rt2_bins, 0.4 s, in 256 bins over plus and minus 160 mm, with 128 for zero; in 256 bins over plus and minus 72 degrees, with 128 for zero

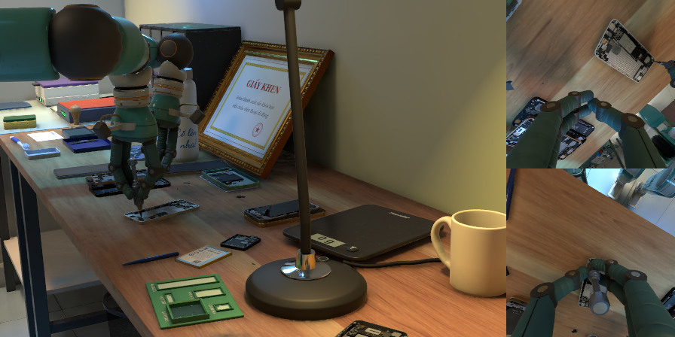R 504 -126 64, 0 0 -100, -50 87 -1, 4, tips 0 -11 145, 12 9 146, -12 11 145. L 581 20 57, -28 -12 -95, -70 -65 29, 0, tips 0 4 144, 12 -4 146, -12 -5 146. Base. Camera 172 -1256 391, 43 87 -25, 90 -45 -2

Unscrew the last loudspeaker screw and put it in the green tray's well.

0 128 128 128 128 128 128 255 128 133 125 128 124 126 128 124 126 128 128 128 128 128 128 255 128 128 128 128 128 128 128 128 128 128 128 128
